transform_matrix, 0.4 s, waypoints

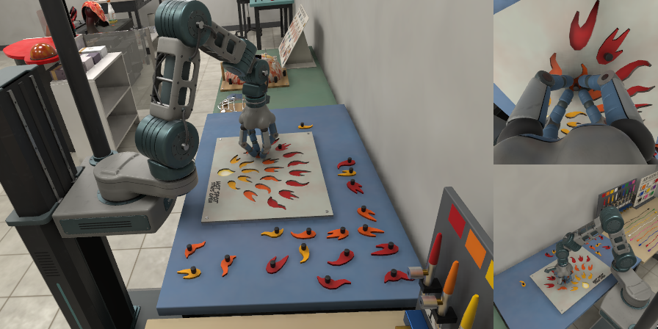R 423 213 33, 0 0 -100, 44 -90 0, 21, tips 0 -19 158, 20 0 157, 0 21 158, -20 0 157. Base. Camera 459 -831 642, -7 84 -53, 100 2 -9
matrix: 0.900 0.436 -0.002 0.423 0.436 -0.900 -0.001 0.213 -0.002 0.000 -1.000 0.033; gripper: 0.021; thumb: 0.000 -0.019 0.158; index: 0.020 0.000 0.157; middle: 0.000 0.021 0.158; ring: -0.020 0.000 0.157
base: 0.000 0.000 0.000

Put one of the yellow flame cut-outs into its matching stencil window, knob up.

matrix: 0.900 0.436 -0.002 0.423 0.436 -0.900 -0.001 0.213 -0.002 0.000 -1.000 0.041; gripper: 0.026; thumb: 0.000 -0.023 0.157; index: 0.023 0.000 0.158; middle: 0.000 0.022 0.158; ring: -0.022 0.000 0.158
